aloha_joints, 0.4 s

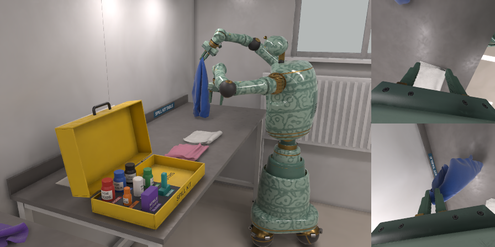R joints 141 0 -109 56 -103 91 -60, 633 -1 429, 62 0 -79, -79 5 -61, 10. L joints 97 55 -74 121 135 -125 17, 438 237 187, 9 0 -100, -100 4 -9, 63. Torso joints 289. Base. Camera -260 2138 667, 41 -86 -30, -90 -43 -1
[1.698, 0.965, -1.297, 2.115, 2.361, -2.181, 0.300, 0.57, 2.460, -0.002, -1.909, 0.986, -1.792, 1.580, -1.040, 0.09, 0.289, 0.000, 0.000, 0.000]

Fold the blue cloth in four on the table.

[1.678, 0.946, -1.239, 2.162, 2.310, -2.193, 0.141, 0.55, 2.464, 0.003, -1.898, 0.978, -1.796, 1.593, -0.865, 0.05, 0.289, 0.000, 0.000, 0.000]
